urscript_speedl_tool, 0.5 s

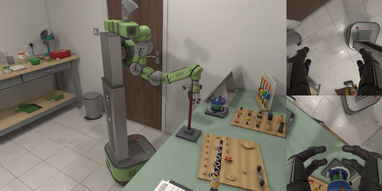R 358 709 1423, 0 100 -1, -10 1 99, 36, tips 18 -26 130, 18 26 131, -18 26 131, -18 -26 131. L -342 698 2165, -1 100 -1, 44 0 -90, 126, tips 18 74 147, 18 -74 147, -18 -74 147, -18 74 147. Base. Camera 820, -1 41 91, 100 3 0

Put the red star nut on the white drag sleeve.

speedl(in_tool([0.007, -0.007, -0.001, -0.01, -0.01, 0.00]), a=5) # right
rq_move(181) # right
set_thumb([0.000, 0.000, 0.000]) # right
set_index([0.000, 0.000, 0.000]) # right
set_middle([0.000, 0.000, 0.000]) # right
set_ring([0.000, 0.000, 0.000]) # right
speedl(in_tool([-0.009, 0.004, -0.003, 0.00, 0.01, 0.00]), a=5) # left
rq_move(0) # left
set_thumb([0.000, 0.000, 0.000]) # left
set_index([0.000, 0.000, 0.000]) # left
set_middle([0.000, 0.000, 0.000]) # left
set_ring([0.000, 0.000, 0.000]) # left
set_base([-0.234, -0.018, -0.454])
